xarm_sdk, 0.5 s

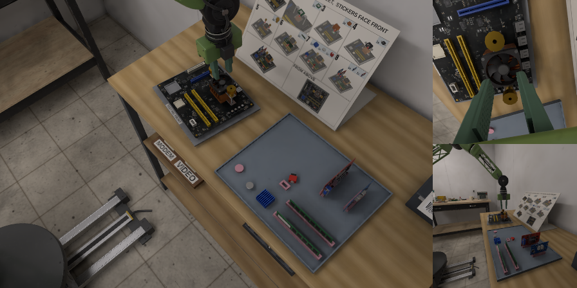R 1016 101 115, 1 0 -100, 96 28 1, 33. Base. Camera 840 -574 850, 10 53 -84, 95 -30 -8
arm.set_servo_cartesian([1015.6, 101.3, 115.0, 179.6, 0.1, 106.1])
arm.set_gripper_position(270)
base.move(0.0, 0.0, 0.0)

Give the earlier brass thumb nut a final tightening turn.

arm.set_servo_cartesian([1004.4, 147.3, 100.8, 180.0, 0.0, 137.4])
